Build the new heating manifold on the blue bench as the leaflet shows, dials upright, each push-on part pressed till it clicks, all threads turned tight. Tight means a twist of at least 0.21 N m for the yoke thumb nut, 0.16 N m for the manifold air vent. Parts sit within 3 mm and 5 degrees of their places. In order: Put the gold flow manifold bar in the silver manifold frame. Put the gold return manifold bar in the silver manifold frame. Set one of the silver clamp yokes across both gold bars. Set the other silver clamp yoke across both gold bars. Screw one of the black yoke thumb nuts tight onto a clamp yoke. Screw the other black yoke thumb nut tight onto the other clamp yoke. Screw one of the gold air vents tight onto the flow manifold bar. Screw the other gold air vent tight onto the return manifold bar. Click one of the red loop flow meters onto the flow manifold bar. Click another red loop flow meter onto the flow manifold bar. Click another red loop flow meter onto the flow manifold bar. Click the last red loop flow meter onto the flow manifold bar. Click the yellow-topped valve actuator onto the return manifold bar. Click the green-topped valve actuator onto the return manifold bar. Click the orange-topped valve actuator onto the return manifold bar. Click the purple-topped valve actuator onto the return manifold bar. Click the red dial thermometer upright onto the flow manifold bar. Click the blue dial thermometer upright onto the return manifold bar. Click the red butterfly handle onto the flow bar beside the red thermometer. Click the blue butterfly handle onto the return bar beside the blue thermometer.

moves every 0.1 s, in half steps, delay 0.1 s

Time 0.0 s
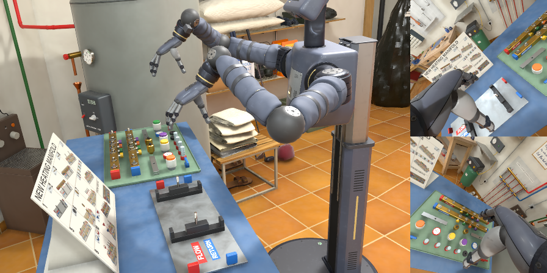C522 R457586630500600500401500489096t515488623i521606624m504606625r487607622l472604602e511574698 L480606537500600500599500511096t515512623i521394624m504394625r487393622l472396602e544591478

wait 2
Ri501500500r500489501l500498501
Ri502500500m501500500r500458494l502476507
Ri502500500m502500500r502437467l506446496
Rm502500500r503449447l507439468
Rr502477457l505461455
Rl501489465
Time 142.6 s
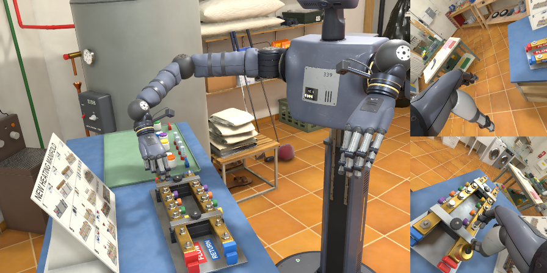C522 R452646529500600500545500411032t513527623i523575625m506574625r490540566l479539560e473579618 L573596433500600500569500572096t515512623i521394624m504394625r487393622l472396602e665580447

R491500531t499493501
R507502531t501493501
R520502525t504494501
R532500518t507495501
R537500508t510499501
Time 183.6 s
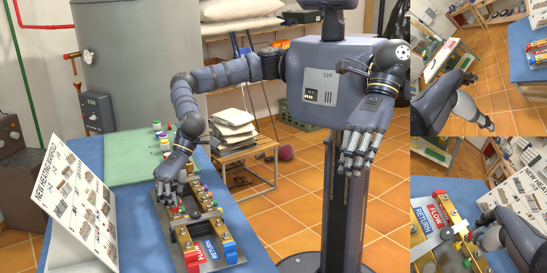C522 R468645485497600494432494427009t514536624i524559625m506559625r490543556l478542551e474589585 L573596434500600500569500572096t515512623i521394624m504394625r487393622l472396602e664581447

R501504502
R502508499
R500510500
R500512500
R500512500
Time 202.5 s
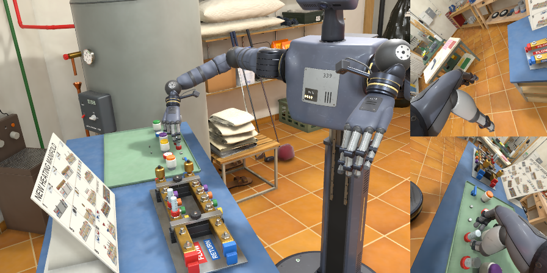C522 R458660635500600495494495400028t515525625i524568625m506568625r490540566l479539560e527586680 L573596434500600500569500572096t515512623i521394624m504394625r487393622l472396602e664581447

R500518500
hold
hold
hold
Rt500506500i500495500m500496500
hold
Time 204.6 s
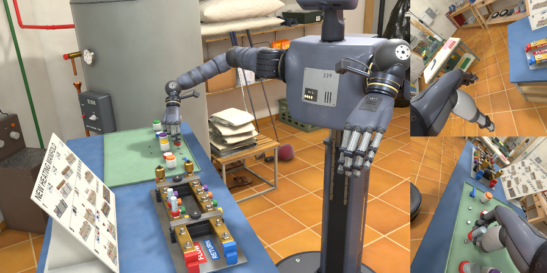C522 R458657631499600495492495400009t514534624i523559626m506558625r490540560l479539555e527585680 L573596434500600500569500572096t515512623i521394624m504394625r487393622l472396602e664581447

R503466396500516500500r500501497l500501498
R501472392500516500500m500495498l500501498
R502476390500516500500t502513496i498492497
R502478390500518500500t502514496r499501499l500501499
R503478391499518498500e448490475
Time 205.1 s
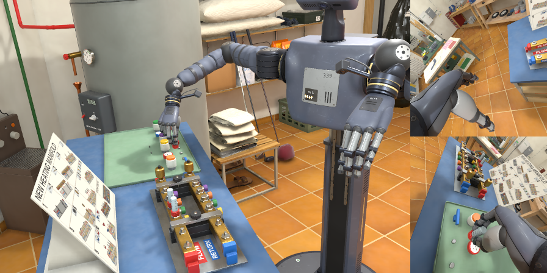C522 R458649602499600496477496403009t515535624i524558626m506558625r491541557l479540552e520580678 L573596434500600500569500572096t515512623i521394624m504394625r487393622l472396602e664581447

R503478391497518499500t502514495i498491497r499501499l500501499e444496468
R502478390498518501500m500494497r500502499e438498462
R504478389500518500500t502515495e433502454
R505478390500520500500
R503478391500520500500
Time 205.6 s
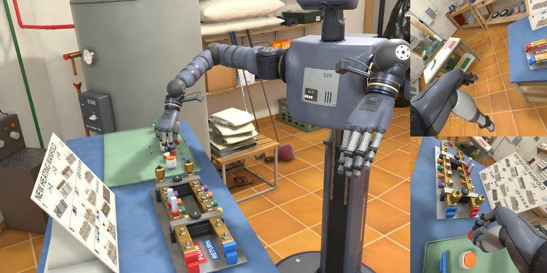C522 R459643572498600496462496408009t515535624i524559626m506558625r490543556l478541551e504578668 L573596434500600500569500572096t515512623i521394624m504394625r487393622l472396602e664581447

R500478391500518500500
R500478391498518501500
R502478390498520501500
R503478391500520500500
R503478391500518500500
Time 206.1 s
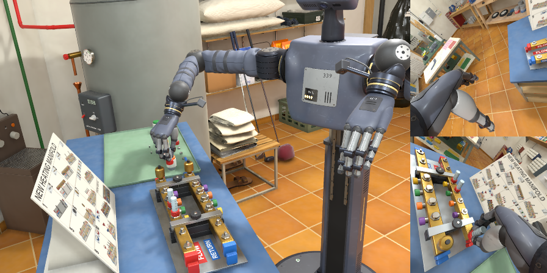C522 R459637542498600497446496416009t515535624i524559626m506558625r490543556l478541551e485580647 L573596434500600500569500572096t515512623i521394624m504394625r487393622l472396602e664581447

R503484391498518501500e453496393
R502492394498516501500
R502510401500516500500
R503534415500514500500
R502546441498510501500
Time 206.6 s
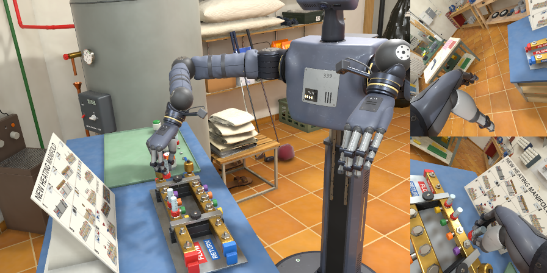C522 R460636514498600497434496425009t515535624i524559626m506558625r490543556l478541551e473581618 L573596434500600500569500572096t515512623i521394624m504394625r487393622l472396602e664581447

R501548474
R500536496
R499518503500500500500i498490496
hold
hold
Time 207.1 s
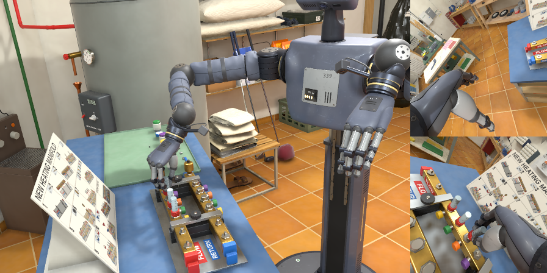C522 R460645508497600497432496427009t515535624i524558625m506558625r490543556l478541551e472586608 L573596434500600500569500572096t515512623i521394624m504394625r487393622l472396602e664581447

hold
R502502503496500498500
R505504504494500494500
R502508503495500496500
R500510500
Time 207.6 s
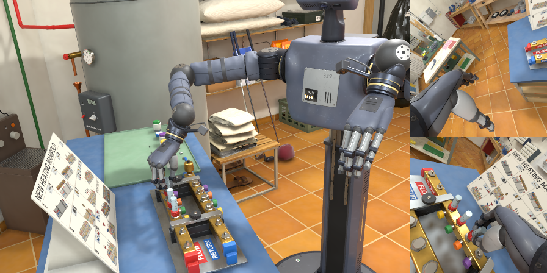C522 R460646509500600494431495427009t515535624i524558625m506558625r490543556l478541551e472587610 L573596434500600500569500572096t515512623i521394624m504394625r487393622l472396602e664581447

R500512500
R502512499
hold
hold
hold
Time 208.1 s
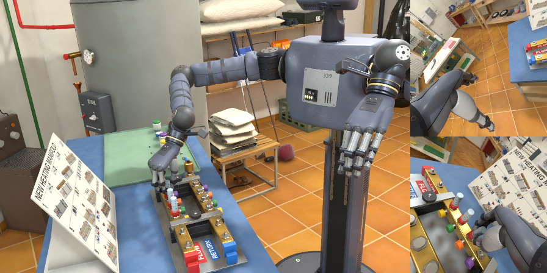C522 R460648509499600494431495427009t514535624i524558625m506558624r490543556l478541551e472588610 L573596434500600500569500572096t515512623i521394624m504394625r487393622l472396602e664581447

R500502500t502520493i498488496m500493497
R500506500i498488495m500492497
R500512500t503521492
R503518501i497488495
R503526501
R501530502
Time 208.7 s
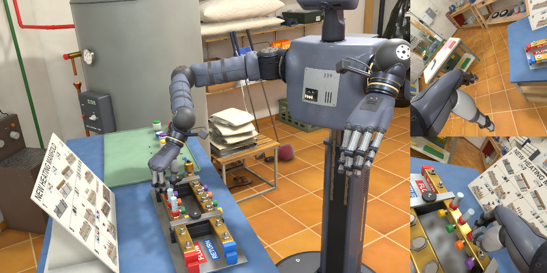C522 R460649509499600493431494427008t514535624i524558625m507558624r490543556l478541551e472588610 L574595434500600500569500572096t515512623i521394624m504394625r487393622l472396602e664581447

R501532502t503522492i498490497m499492497
R501532502
R501532502
R501530502
R501522502e500498496
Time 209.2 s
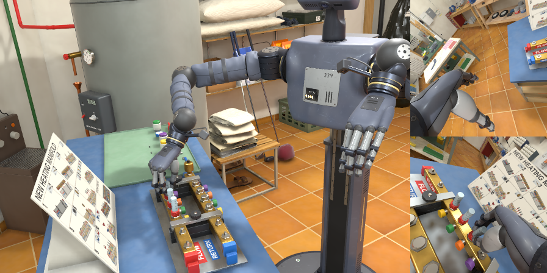C522 R460650509498600492432493427008t513535624i524557625m506558624r490543556l478541551e472589610 L574595434500600500570500572096t515512623i521394624m504394625r487393622l472396602e664581447

R501512502
R501502502
R500496500
R500494500
Rt504521492i498489496m500490496
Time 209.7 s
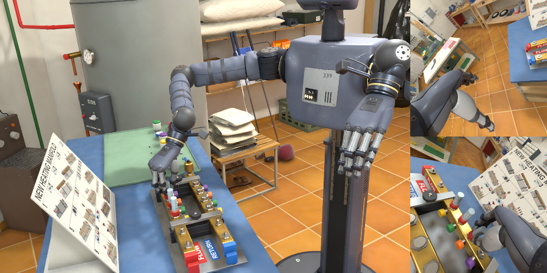C522 R460649509499600494432495427008t514536624i524558626m506559625r490543556l478541551e472588610 L573596434500600500569500572096t515512623i521394624m504394625r487393622l472396602e664581447

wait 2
R502498499t501511497i499494498m499495498
R502500499t499500500i499500500m499500500
Rt500499500i500502500m500502500
R500496500t500498500i500503500m500503500
R501478502t500497500i500504500m500504500
R500456504t501493500i500508500m500508500r500499502l500499501
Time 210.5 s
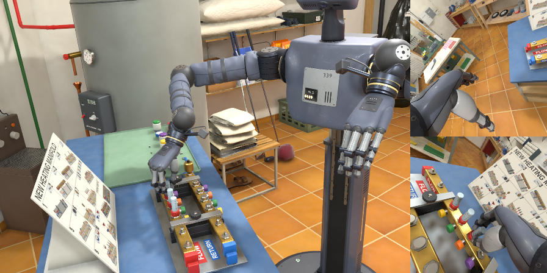C522 R460647509500600494431495427015t513532625i524561626m506562625r490543556l478541551e472587610 L573596434500600500569500572096t515512623i521394624m504394625r487393622l472396602e664581447

R499432514500498500500t501493500i499508500r500497503l501498505
R498418532500496500500i500505500r500499505l501498505
R497428562502494499500t501498500r500499503l501498504
R497448585502492499500r500500502l500500504
R495474601501490502500r500500502
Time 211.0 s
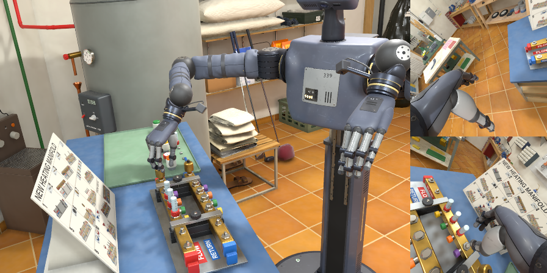C522 R460630518500600494434495425028t515526625i524568626m506569625r490541561l479539556e473581618 L573596433500600500569500572096t515512623i521394624m504394625r487393622l472396602e664581447

R495494605501488502500r500500502l500501503
R496508607500488500500r500500502
R495514605502488499500r500500502
R495516605502488499500r500500502
R495516605500488500500r500500502
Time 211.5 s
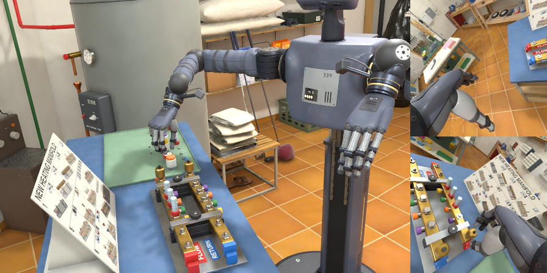C522 R459630547499600495443495418028t515525625i524568626m506569625r490541564l478540559e484580647 L573596434500600500569500572096t515512623i521394624m504394625r487393622l472396602e664581447

R496516607500488500500
R494518608502488499500r500499501e574498574
R495516605503488501500e575500567
R495516605501488502500l500499500e574500558
R495516605500488500500e573498549
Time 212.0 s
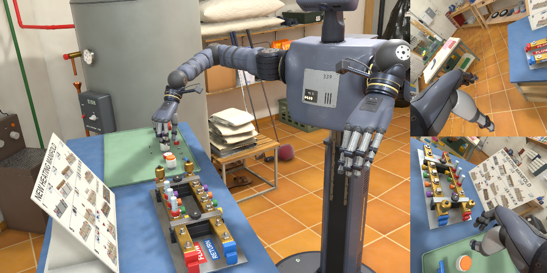C522 R458635576499600495452495413028t515525625i524568626m506569625r490540566l478540560e504579668 L573596434500600500570500572096t515512623i521394624m504394625r487393622l472396602e664582447

R495516605500488500500e570502540
R494516608503488501500e564506534
R493516606503488501500e561508529
R495518605501488502500e554516521
R495516605501488502500
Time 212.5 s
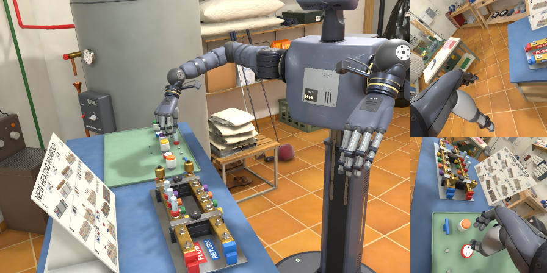C522 R456639605499600495461495408028t515525625i524568626m506569625r490540566l478539560e523579679 L573596434500600500569500572096t515512623i521394624m504394625r487393622l472396602e664581447

R495516605502488499500
R495516605502488499500
R495518601501488502500
R494522596501488502500
R496526591503490501500
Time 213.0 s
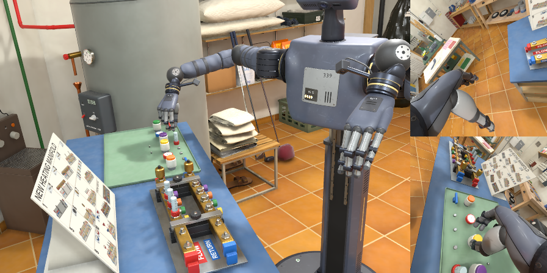C522 R455644633499600495471495404028t515525625i524568626m506569625r490540566l478539560e533584682 L573596434500600500569500572096t515512623i521394624m504394625r487393622l472396602e664581447

R497530581503492501500
R498532555500494500500
R498532529500496500500
R498520513
hold
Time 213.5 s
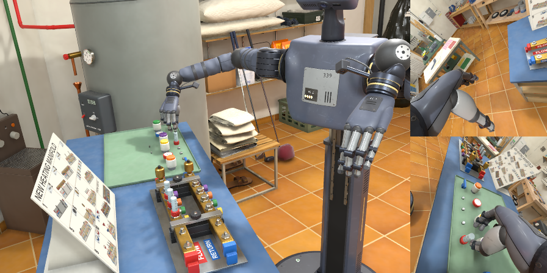C522 R454652649499600495477495403028t515525625i524568626m506569625r490540566l478539560e533588682 L573596434500600500569500572096t515512623i521394624m504394625r487393622l472396602e664581447

hold
hold
hold
R500514500
R501530497
R501540497
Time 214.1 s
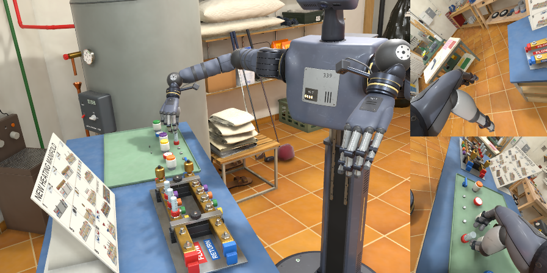C522 R454655649499600496477495403028t515525625i524568626m506569625r490540566l478539560e532589681 L573596434500600500569500572096t515512623i521394624m504394625r487393622l472396602e664581447

R499542498
R500538500
R500530500
R500518500
hold
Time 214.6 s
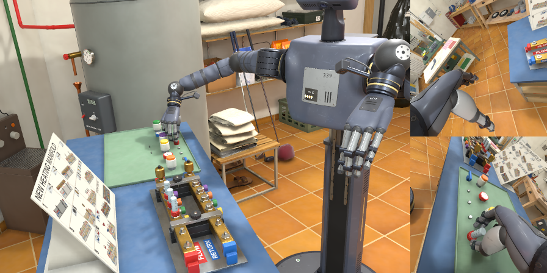C522 R454664648499600496477495403028t515525625i524568626m506569625r490540566l478539560e531591681 L573596434500600500569500572096t515512623i521394624m504394625r487393622l472396602e664581447

hold
hold
Rt500506500i500493500m500495500
hold
R502498499t500506500i499493499m500495500
Rt500505500i499493499m500495500
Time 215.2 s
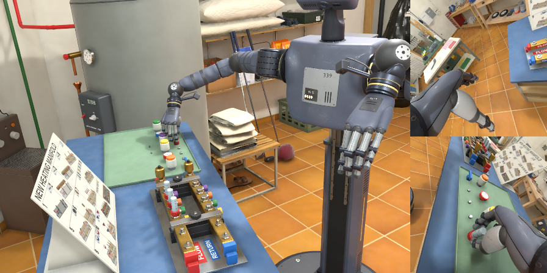C522 R454664648499600496477495403018t515530625i524562626m506564625r490540566l478539560e531592680 L573596434500600500569500572096t515512623i521394624m504394625r487393622l472396602e664581447

Rt500505500i500494500m500495500
Rt500501500i500495500m500495500
Ri500501500m500495500
Rm500495500
Rt501507498i499496499m500499499
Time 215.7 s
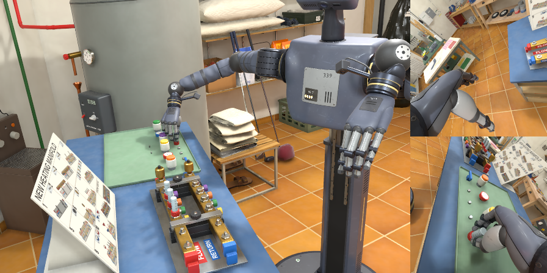C522 R454664648499600496477495403012t515531625i524558626m506558626r490540566l478539560e531591681 L573596434500600500569500572096t515512623i521394624m504394625r487393622l472396602e664581447

Rt501513496i499492498m500498498r500501498l501501498
Rr500500497
Rt501513497m500495498r500500497l501501497
R500490500t501513497r500500497
R500470500t502513496i498493497m500494497r500500497l500500498
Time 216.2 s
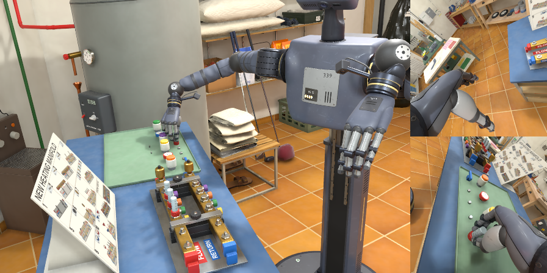C522 R454663648499600496477495403009t514534625i524557626m506558625r490540562l479540557e531591681 L573596434500600500569500572096t515512623i521394624m504394625r487393622l472396602e664581447

R500448488r500500497l500500498
R500432465500504500500r500500497l500500498
R501432439500508500500
R504444416500510500500i499493498r500501497l500501498
R502460401500512500500
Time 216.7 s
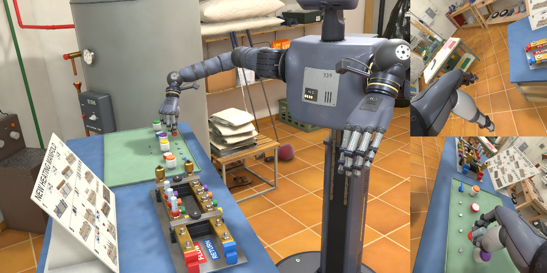C522 R454649639498600496473496404009t514534624i524557625m506558625r490540559l479540554e533586682 L573596434500600500569500572096t515512623i521394624m504394625r487393622l472396602e664581447

R502474397500512500500e478486494
R501480395500512500500r499501499l500501498e473486493
R502484394499512498500e463484489
R503486391497512499500
R501486392498514501500r500502499
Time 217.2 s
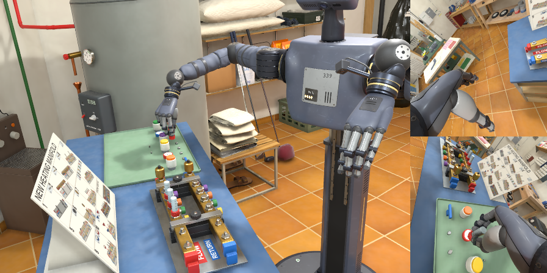C522 R455642610499600496463496407009t515534624i524557626m506558625r490542557l478542551e527581680 L573596434500600500569500572096t515512623i521394624m504394625r487393622l472396602e664581447

R502484394500514500500
R502484394500512500500
R502486394500512500500
R502486394498514501500
R502486394498514501500
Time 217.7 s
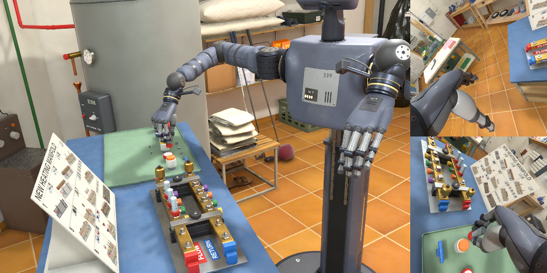C522 R455638581498600497452496412009t515534624i524557626m506558625r490543556l478542551e510577672 L573596434500600500569500572096t515512623i521394624m504394625r487393622l472396602e664581447

R501484392500514500500
R501484392500514500500
R502486394500514500500
R502486394498514501500t503512497m500495498
R502488394498512501500
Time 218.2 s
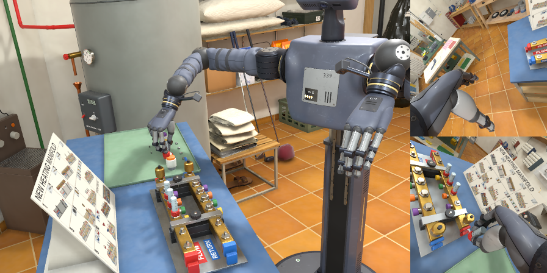C522 R456635552497600497442496419009t515534624i524557626m506558625r490543556l478542551e490579654 L573596434500600500569500572096t515512623i521394624m504394625r487393622l472396602e664581447

R502492397500512500500e442502402
R503500398500512500500e450496397
R501518407498512501500e463506406
R502540422500510500500t502513496i498492497e473514419
R502550448500506500500t503514496i498491497m499494498e484518442
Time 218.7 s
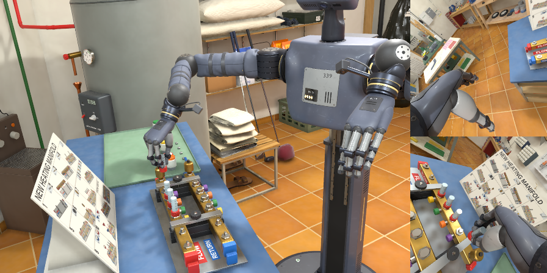C522 R456636525497600497433496426009t515534625i525557626m507558625r490543556l478542551e476581628 L573596433500600500569500572096t515512623i521394624m504394625r487393622l472396602e664581447

R500548477t503516495m499493497
R501534497t503517494i497490496
R502516503
hold
hold
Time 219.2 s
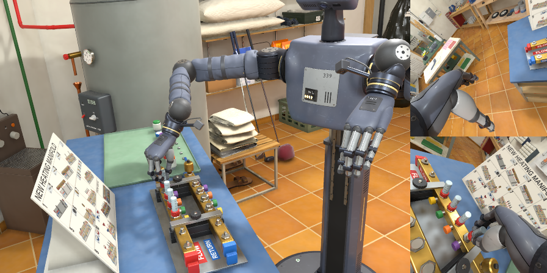C522 R456645521497600497432496427008t515534625i524557626m506557625r490543556l478542551e473584620 L573596434500600500569500572096t515512623i521394624m504394625r487393622l472396602e664581447

hold
R501502502495500496500
R502504503491500493500
R499508503492502495500
R500510500
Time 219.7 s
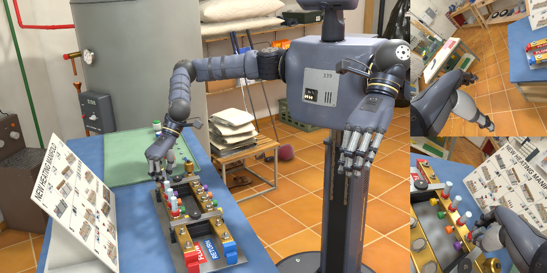C522 R457646521500600493432495427008t515534625i524557626m506557625r490543556l478542551e474585621 L573596434500600500569500572096t515512623i521394624m504394625r487393622l472396602e664581447

R500512500500500500500
R502514499
hold
hold
hold
